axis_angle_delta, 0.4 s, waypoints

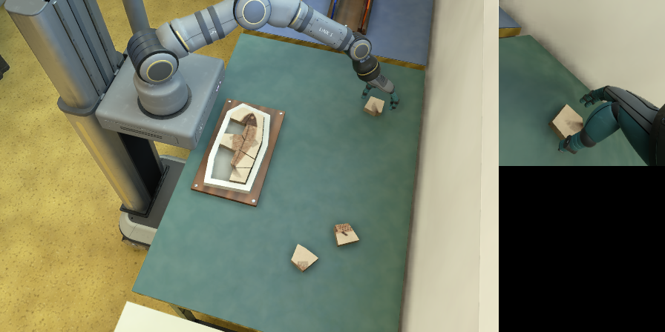R 643 232 40, 0 0 -100, 99 -15 0, 73, tips 13 -2 104, 20 83 105, 5 85 105. Base. Camera 483 -627 1025, -13 47 -87, 96 27 0

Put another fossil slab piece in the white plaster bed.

position: 0.0 0.0 -2.0; rotation: -0.13 -0.01 -0.99 0.5; gripper: 5.7; thumb: 0.0 0.9 0.0; index: 0.0 -0.9 0.0; middle: 0.0 -0.9 0.0
base: 0.0 0.0 0.0
